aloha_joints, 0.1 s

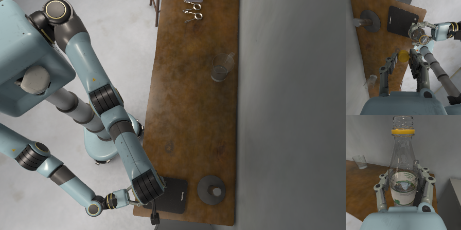R joints 42 -11 35 90 -58 75, 657 90 256, 40 92 0, 92 -40 0, 56. L joints 78 -10 33 -2 -111 154, 664 135 408, 1 -1 -100, -57 -82 0, 30. Torso joints 703. Camera 687 206 1233, -22 16 -96, 64 77 -1
[1.368, -0.168, 0.583, -0.027, -1.937, 2.694, 0.29, 0.728, -0.196, 0.606, 1.572, -1.011, 1.303, 0.54, 0.703]

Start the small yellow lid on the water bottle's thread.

[1.403, -0.239, 0.524, -0.040, -1.920, 2.765, 0.20, 0.728, -0.196, 0.609, 1.569, -1.011, 1.306, 0.48, 0.703]
